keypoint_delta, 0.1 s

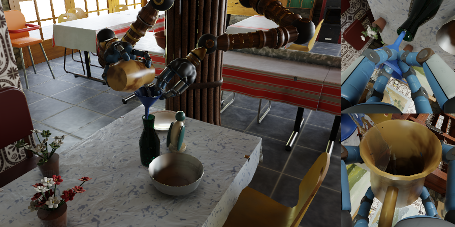R -143 367 1053, 47 28 -84, -20 -89 -41, 119, tips 0 -62 178, 63 5 178, 2 77 179, -78 -6 179. L -40 494 1147, -67 70 -24, 65 72 25, 9, tips 0 9 177, 12 -2 179, -1 -19 180, -13 -1 179. Camera 816, 0 45 89, 100 0 0

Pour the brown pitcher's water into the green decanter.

R501500504495483488507504509t500532490i446495479m497448486r557506484 L500500500495493498506505503t500499499i495498498m500508496r505497498
